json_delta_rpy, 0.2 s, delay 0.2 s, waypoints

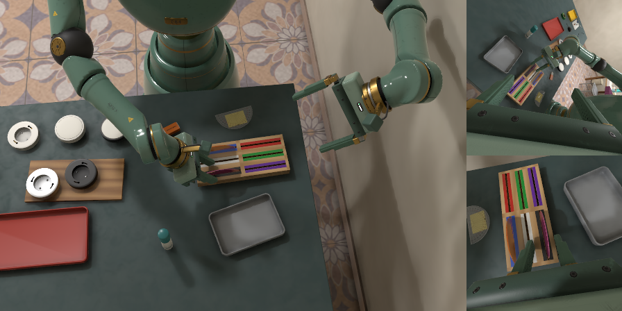R 540 99 43, -6 56 -83, 98 18 5, 38. L 533 312 291, 8 -79 -61, -67 -50 56, 110. Camera 1023 151 1191, -42 0 -91, -2 100 1

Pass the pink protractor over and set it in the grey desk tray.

{"right": {"position": {"x": -0.1, "y": -0.4, "z": 0.4}, "rotation": {"roll": 0.0, "pitch": -0.2, "yaw": -0.6}, "grip": 0.00}, "left": {"position": {"x": 0.2, "y": -0.1, "z": -0.2}, "rotation": {"roll": -0.1, "pitch": 0.0, "yaw": -0.1}}}
